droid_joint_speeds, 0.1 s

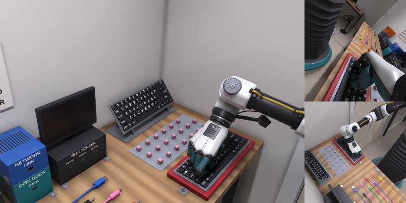R joints 7 42 93 84 -91 -79, 381 -340 824, 1 9 -100, 10 99 9, 13, tips 17 27 106, 17 67 108, 7 43 74, -9 40 66, -21 39 60. Torso joints 377. Base. Camera 202 226 1360, 47 -73 -49, -82 -56 5

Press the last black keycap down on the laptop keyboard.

[0.02, -0.04, -0.07, -0.04, -0.01, -0.05, 0.87, 0.000, 0.000, 0.000, 0.000, 0.000, 0.000, 0.000, 0.000, 0.000, 0.000, 0.000, 0.000, 0.000, 0.000, 0.000, 0.000, 0.000, 0.000, 0.00]
